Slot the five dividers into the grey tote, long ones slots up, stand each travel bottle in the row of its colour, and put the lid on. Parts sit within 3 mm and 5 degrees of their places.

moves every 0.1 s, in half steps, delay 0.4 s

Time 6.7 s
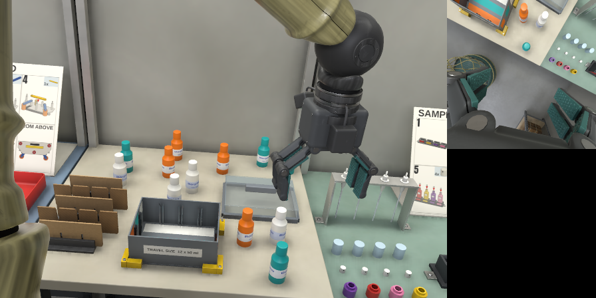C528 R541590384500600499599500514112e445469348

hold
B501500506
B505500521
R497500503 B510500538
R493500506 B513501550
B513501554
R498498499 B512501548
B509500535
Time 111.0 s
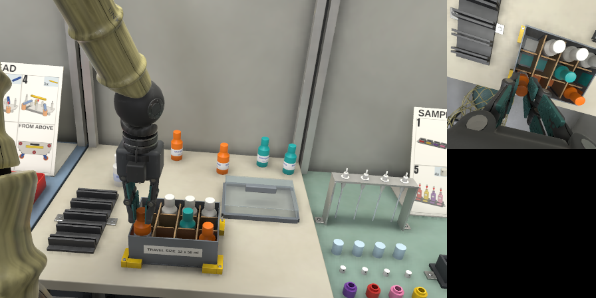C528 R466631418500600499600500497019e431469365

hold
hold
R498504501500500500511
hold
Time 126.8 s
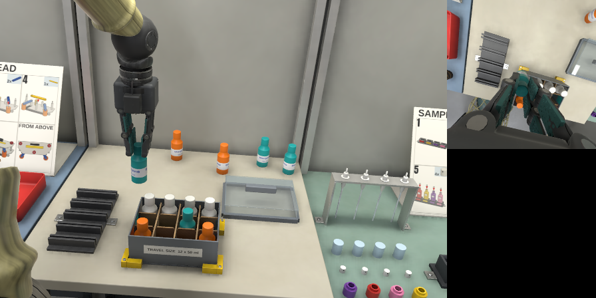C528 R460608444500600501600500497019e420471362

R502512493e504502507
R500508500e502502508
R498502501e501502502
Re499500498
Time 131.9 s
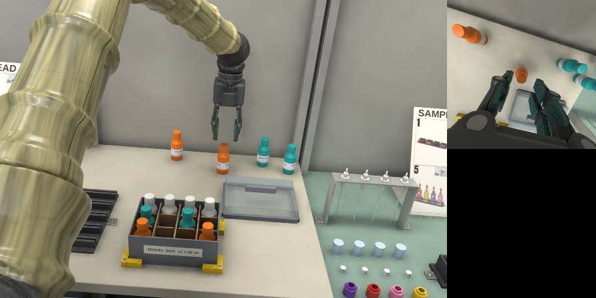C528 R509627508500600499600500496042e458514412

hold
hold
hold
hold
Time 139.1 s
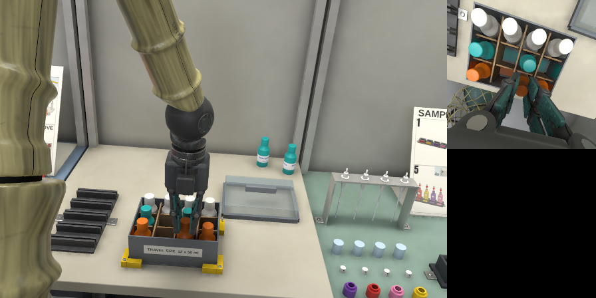C528 R488635417499600500600501498019e453471371

hold
hold
hold
hold
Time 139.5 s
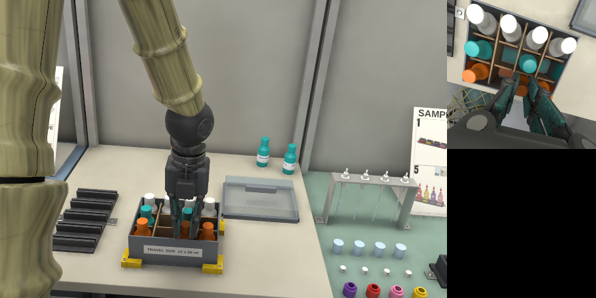C528 R488636417499600500600501498019e454472372

hold
hold
hold
hold
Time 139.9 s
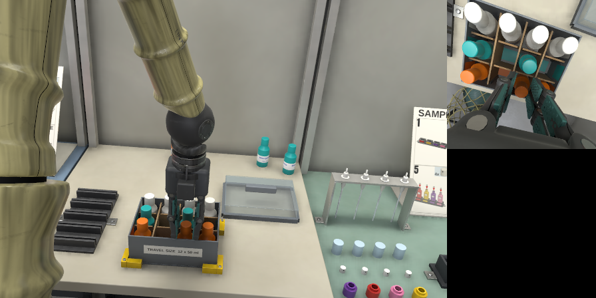C528 R488637417499600500600501498030e454472373

R498468499e476486480
R497442505e458476462
R493438533e453486474
R490452565500500500512e456504500
R490476595e463520529
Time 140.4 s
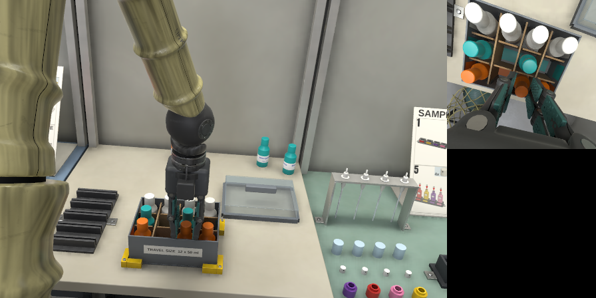C528 R488636417499600499600501498030e454472373

R487496606500502500500
R485502608
R485502606
R485502606
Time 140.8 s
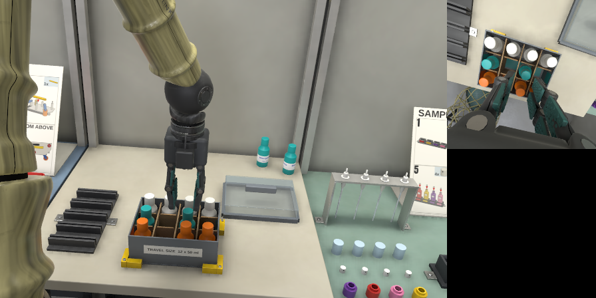C528 R487624427499600500600501498042e444469368

R485504608e484548554
R485504608
R483504609502500499500
R485502608
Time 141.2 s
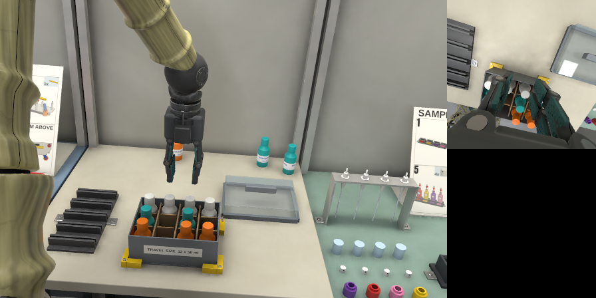C528 R484624451500600499600500497042e439478379

R485502606e494558552
R485504606
R485504608502502499500
R487502608
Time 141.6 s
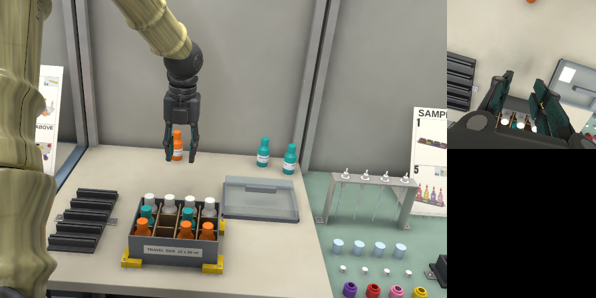C528 R480625475500600499600500497042e436489391

R487504606
R486504598e511572547
R487502587e510568541
R490502567
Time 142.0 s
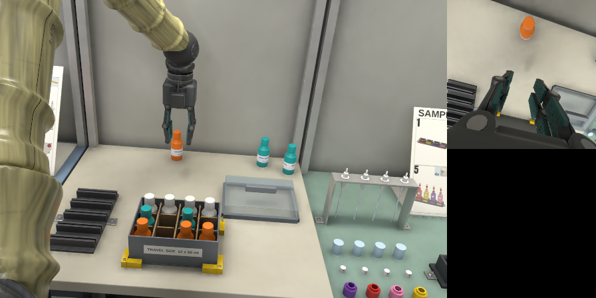C528 R477626499500600499600500496042e436503403

R495502547
R498506523
R500508506
R500506500
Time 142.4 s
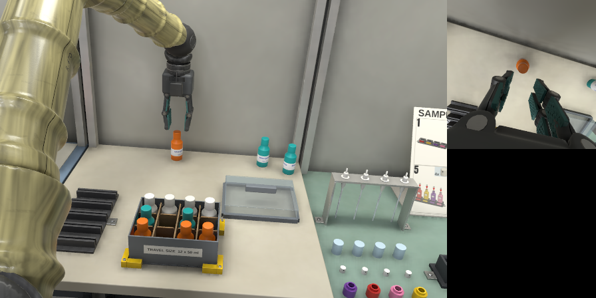C528 R474626519500600499600500496042e438519414

hold
hold
hold
hold
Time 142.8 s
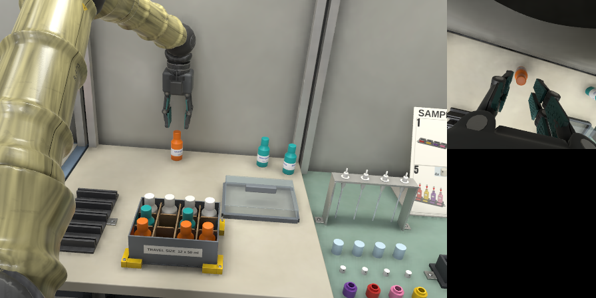C528 R474628524500600499600500496042e440525417

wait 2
R498522501
R496544501
R497546503
R497532503502500499500
R498514499
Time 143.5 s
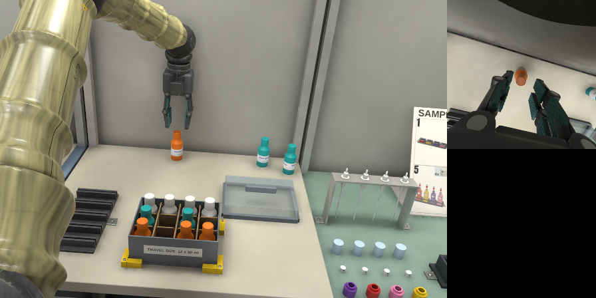C528 R474629524500600500600500496042e440525417

hold
hold
R500500500500500500460
R500500500500500500460
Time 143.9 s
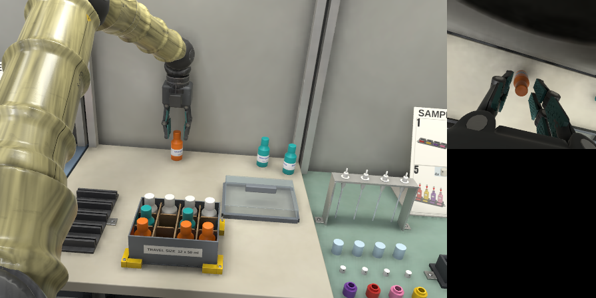C528 R473638525500600500600500496042e440530419

R500500500500500500460
R498498499500500500472
hold
hold
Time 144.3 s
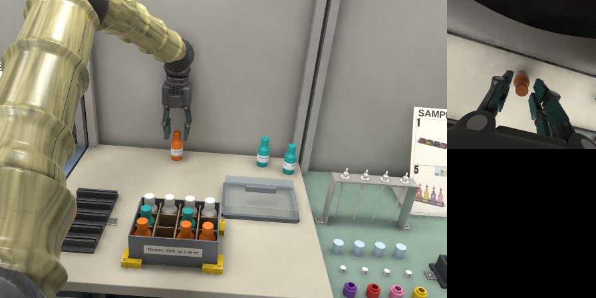C528 R473638524500600500600500496042e440530419

R500498500
hold
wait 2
R499472498
R499442498
